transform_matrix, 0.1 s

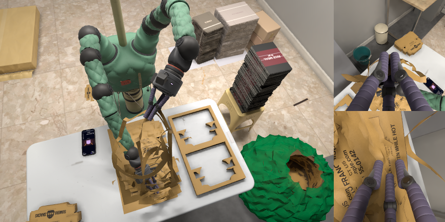R 879 -43 765, 80 31 -52, 49 19 85, 23. L 754 -24 1387, 58 -69 -44, -50 -73 47, 5. Camera 1064 -86 1989, -45 18 -87, 30 95 4
right matrix: -0.360 0.487 0.795 0.879 0.933 0.186 0.309 -0.043 0.003 0.853 -0.522 0.765; gripper: 0.023
left matrix: 0.641 -0.501 0.581 0.754 0.053 -0.726 -0.685 -0.024 0.765 0.471 -0.439 1.387; gripper: 0.005

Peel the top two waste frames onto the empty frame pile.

right matrix: -0.361 0.497 0.789 0.876 0.933 0.188 0.308 -0.042 0.005 0.847 -0.532 0.757
left matrix: 0.638 -0.503 0.583 0.751 0.050 -0.728 -0.683 -0.016 0.768 0.465 -0.440 1.392; gripper: 0.000
